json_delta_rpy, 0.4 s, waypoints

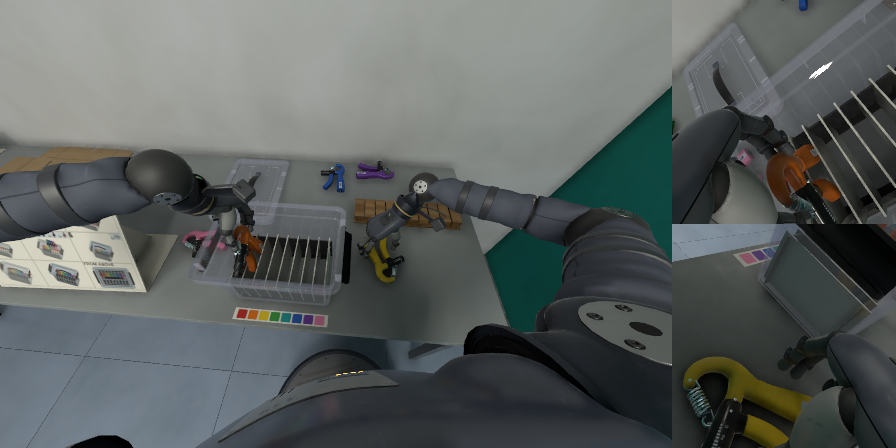R 410 -222 37, -14 -1 -99, -6 100 0, 74, tips 15 2 124, 24 92 125, 6 92 125, -10 40 66, -22 39 59. L 442 126 197, -26 8 -96, -91 31 27, 51, tips 15 -14 124, 24 -78 125, 6 -80 126, -10 -43 56, -22 -42 51. Base. Camera 122 -17 621, 57 -14 -81, -24 -97 0

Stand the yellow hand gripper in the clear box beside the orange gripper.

{"right": {"position": {"x": 0.0, "y": 0.0, "z": -22.0}, "rotation": {"roll": 0.0, "pitch": 0.1, "yaw": 0.3}, "thumb": {"thumb_x": 0.1, "thumb_y": -0.9, "thumb_z": 0.0}, "index": {"index_x": 0.0, "index_y": 0.2, "index_z": 0.0}, "middle": {"middle_x": -0.1, "middle_y": -0.3, "middle_z": 0.0}, "ring": {"ring_x": 0.0, "ring_y": 0.0, "ring_z": 0.1}, "little": {"little_x": 0.2, "little_y": 0.0, "little_z": 0.1}}, "left": {"position": {"x": 4.9, "y": -1.2, "z": -35.0}, "rotation": {"roll": -0.2, "pitch": 1.0, "yaw": 0.5}, "grip": 0.38, "thumb": {"thumb_x": 2.1, "thumb_y": -29.9, "thumb_z": -6.8}, "index": {"index_x": -2.2, "index_y": 15.1, "index_z": -2.7}, "middle": {"middle_x": 0.3, "middle_y": 16.3, "middle_z": -5.2}, "ring": {"ring_x": -0.1, "ring_y": -0.3, "ring_z": -0.1}, "little": {"little_x": 0.8, "little_y": 0.9, "little_z": 0.6}}, "base": {"forward": -0.1, "left": 0.0, "turn_left": 0.0}}
